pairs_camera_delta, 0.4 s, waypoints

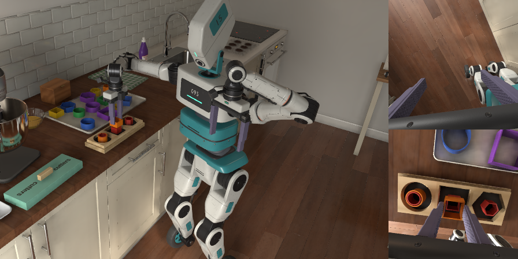R -383 -48 1889, -8 86 50, 47 -41 78, 44. L 114 34 1383, -8 86 50, -66 -42 62, 128. Base. Camera 1017, 8 -86 -50

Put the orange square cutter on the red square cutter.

R: position x=-1 y=+8 z=+4 rotation rx=+0.0 ry=+0.0 rz=+0.1 grip=-9
